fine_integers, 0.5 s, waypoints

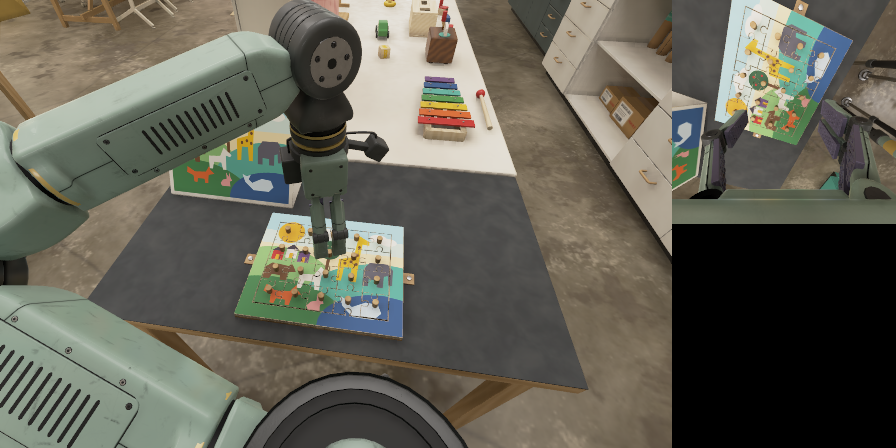R 541 77 168, 0 0 -100, -93 -35 0, 89. Base. Camera 233 12 528, 65 10 -75, 15 -99 0
54085,7738,16836,25844,-17831,51,8925,0,0,0

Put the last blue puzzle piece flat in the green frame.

done
